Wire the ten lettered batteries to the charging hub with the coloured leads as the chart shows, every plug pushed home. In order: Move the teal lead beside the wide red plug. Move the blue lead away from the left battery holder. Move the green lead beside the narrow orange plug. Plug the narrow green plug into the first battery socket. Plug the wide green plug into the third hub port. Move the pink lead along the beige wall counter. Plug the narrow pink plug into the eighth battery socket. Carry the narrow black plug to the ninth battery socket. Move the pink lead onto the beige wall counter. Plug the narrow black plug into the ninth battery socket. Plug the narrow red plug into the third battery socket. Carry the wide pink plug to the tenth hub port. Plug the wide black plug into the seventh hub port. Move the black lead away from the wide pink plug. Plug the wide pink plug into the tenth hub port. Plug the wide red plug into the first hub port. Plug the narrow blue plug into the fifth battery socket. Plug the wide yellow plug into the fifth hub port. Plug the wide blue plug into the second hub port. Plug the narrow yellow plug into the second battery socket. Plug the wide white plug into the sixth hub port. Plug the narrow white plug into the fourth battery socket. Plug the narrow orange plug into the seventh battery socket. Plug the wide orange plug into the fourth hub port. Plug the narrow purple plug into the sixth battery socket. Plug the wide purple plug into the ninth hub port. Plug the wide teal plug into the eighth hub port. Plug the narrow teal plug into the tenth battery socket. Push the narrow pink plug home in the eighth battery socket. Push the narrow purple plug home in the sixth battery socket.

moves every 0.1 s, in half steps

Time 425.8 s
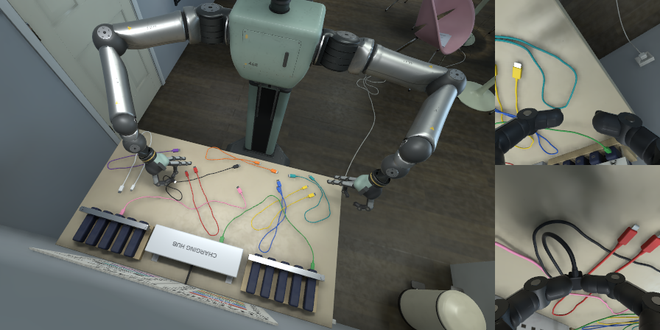C562 R432729351536591478563494577007t500486630i523603628m500510631r477598633e396626432 L614709324480597486557500418025t500523629i523397629m500480631r477397629e669626394

R415500473500570502500
R415498473500568500500
R411498472498570500500
R410498470500570502500
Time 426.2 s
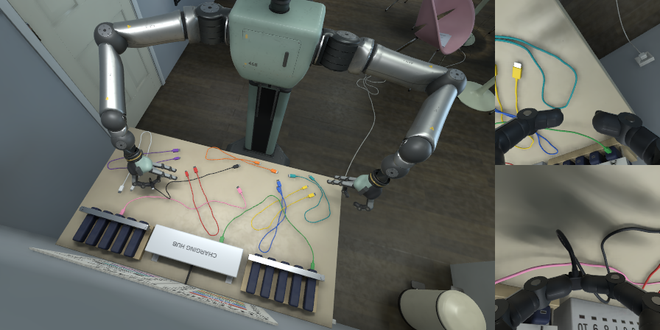C562 R412729344520591463593494535007t500486630i523603628m500510631r477598633e393629439 L614709324480597486557500418025t500523629i523397629m500480631r477397629e669626394

R404500469500570502500
R394498463500568500500e507504479
R390500463500562500500e512504463
R399506460500548502500e518510452
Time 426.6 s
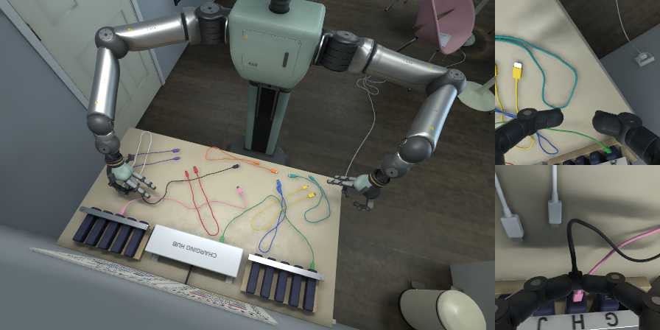C562 R388730336500591459599494487007t500486630i523603628m500510631r477598633e395631435 L614709324480597486557500418025t500523629i523397629m500480631r477397629e669626394

R417516461500530502500
R448520460500514502500
R478520462
R495512477
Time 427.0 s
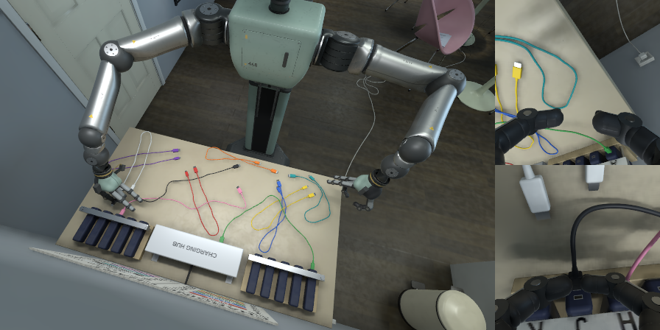C562 R378734327496591459597494477007t500486630i523603628m500510631r477598633e400635424 L613709324480597486557500418025t500523629i523397629m500480631r477397629e669626394

hold
hold
hold
hold
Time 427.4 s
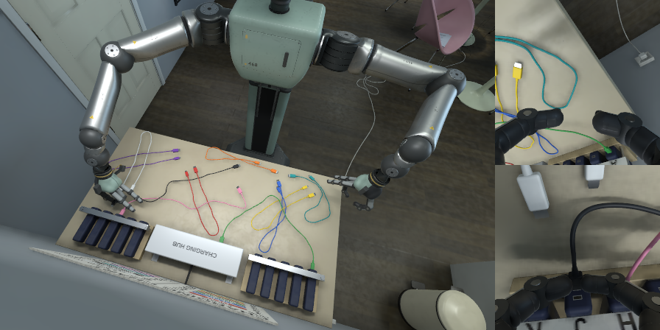C562 R378734327495591459597495477007t500486630i523603628m500510631r477598633e400635423 L614709325480597486557500418025t500523629i523397629m500480631r477397629e669626394

R497498491502500502500
R495498483501502504500
R497498483
R498498488
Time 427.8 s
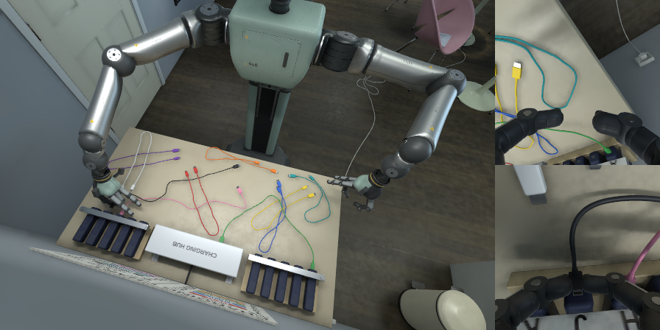C562 R377734324494591460597496476007t500486630i523603628m500510631r477598633e402636419 L614709324480597486557500418025t500523629i523397629m500480631r477397629e669626394

R497496491500500502500
R497498493
R499498496
R500498498
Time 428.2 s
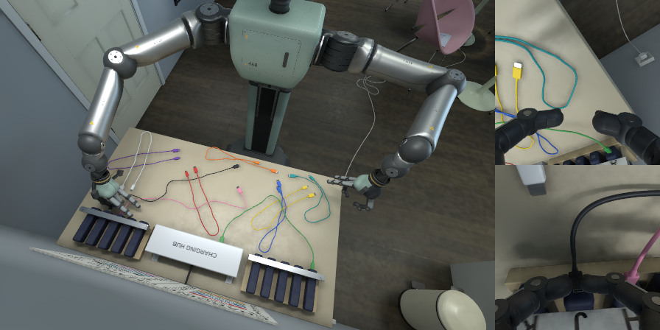C562 R377734322493591460597497476007t500486630i523603628m500510631r477599633e404636417 L614709324480597486557500418025t500523629i523397629m500480631r477397629e669626394

R500498498r500506494
R498496498500500500500
R497496493500494500500
R496496489500490500500r500506494
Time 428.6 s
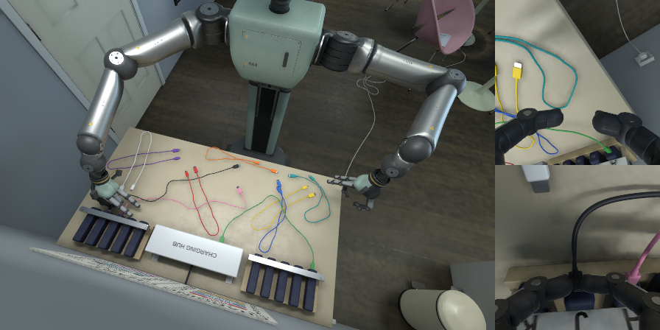C562 R376734322494592461598497479007t500486630i523603628m500510631r477600631e404636416 L614709325480597486557500418025t500523629i523397629m500480631r477397629e669626394

R497494483
R495494479r500506494
R495494477
R496494475
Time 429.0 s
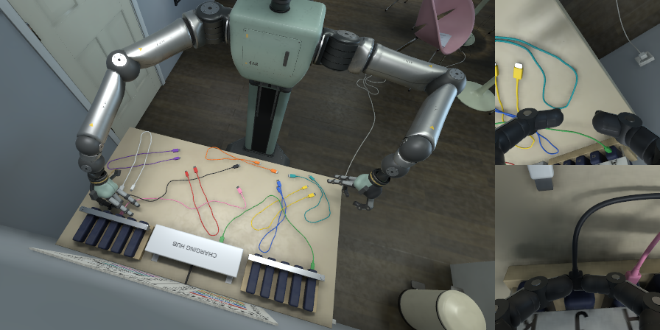C562 R376734322495592461598497481007t500486629i523603628m500511631r477603629e406637414 L614709325480597486557500418025t500523629i523397629m500480631r477397629e669626394

R495496477
hold
R497496483
R498496486
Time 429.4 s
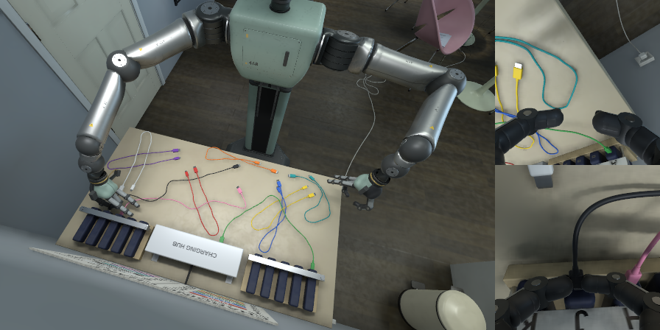C562 R376734322495592461598497481007t500487629i523603628m500511631r477603628e406637413 L614709325480597486557500418025t500523629i523397629m500480631r477397629e669626394

hold
R498496486
hold
hold
R502496488496502499500
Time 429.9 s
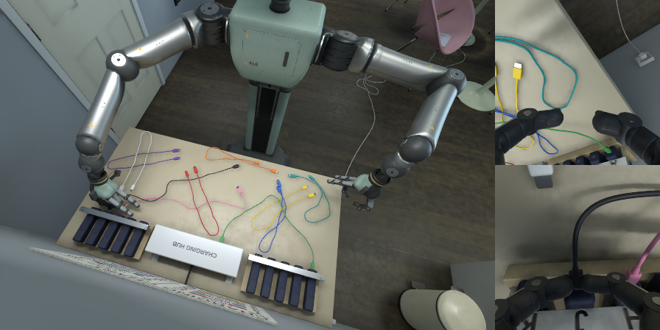C562 R376734322495592461598497481007t500487629i523603628m500511631r477603628e406637414 L614709325480597486557500418025t500523629i523397629m500480631r477397629e669626394

R502496490496506499500
R500498484
R498496475
R496494473
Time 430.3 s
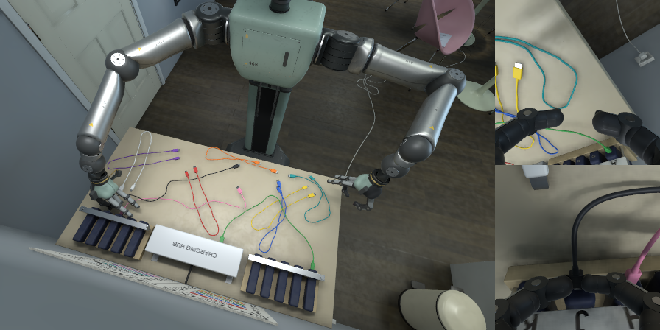C562 R376734322494592461597497478007t500487629i523603628m500511631r477604628e406637414 L614709325480597486557500418025t500523629i523397629m500480631r477397629e669626394

R496494473498500502500
R496496473
hold
R497496477
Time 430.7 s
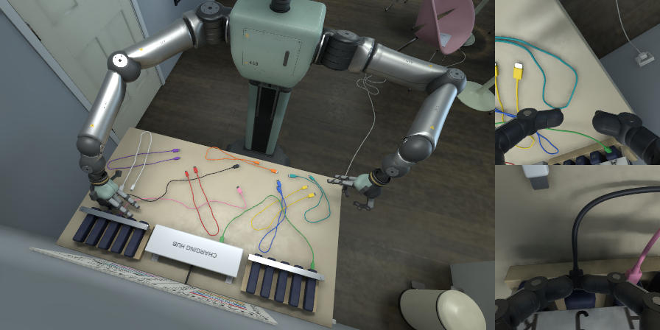C562 R376734322493592462597497477007t500487629i523603628m500511631r477604628e407637413 L614709325480597486557500418025t500523629i523397629m500480631r477397629e669626393

R497496481
hold
hold
hold
